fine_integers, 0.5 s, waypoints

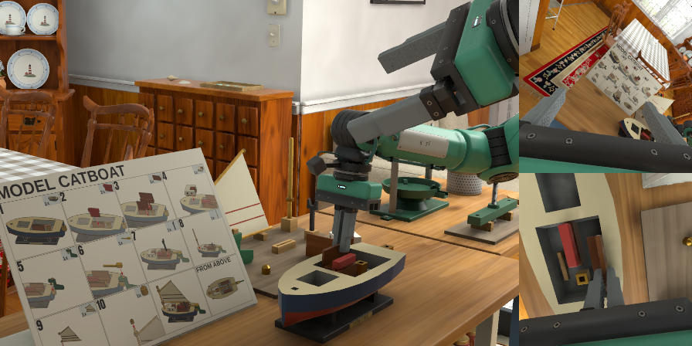R 536 -278 103, 8 14 -99, 87 -49 0, 5. L 466 318 450, 83 -36 -43, -17 -89 42, 110. Camera 450 995 527, 18 -96 -23, -98 -19 2
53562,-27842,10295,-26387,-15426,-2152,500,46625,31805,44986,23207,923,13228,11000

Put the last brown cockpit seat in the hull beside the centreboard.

53472,-27842,10017,-26384,-15428,-2145,2000,46626,31812,44981,23202,918,13224,11000
